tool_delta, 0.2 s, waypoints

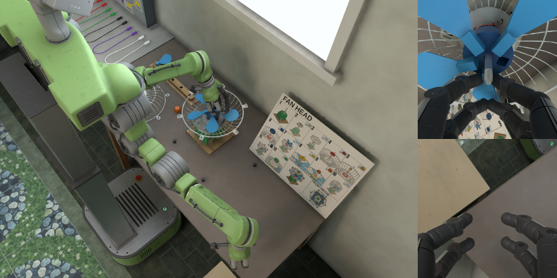R 95 1251 328, 0 100 1, -12 -1 99, 36, tips 19 -26 147, 18 26 146, -18 26 147, -18 -26 147. L 56 1162 875, 39 91 -13, 34 0 94, 7, tips 18 11 147, 18 -12 147, -18 -4 146, -18 7 146. Base. Camera 1350, 0 84 54, 100 0 0

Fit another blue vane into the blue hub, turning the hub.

R500500500500500500501t500500500i500500500m500500500r500501500 L501490500513500529493t500486493i502520490m500517491r500483491 B500500500
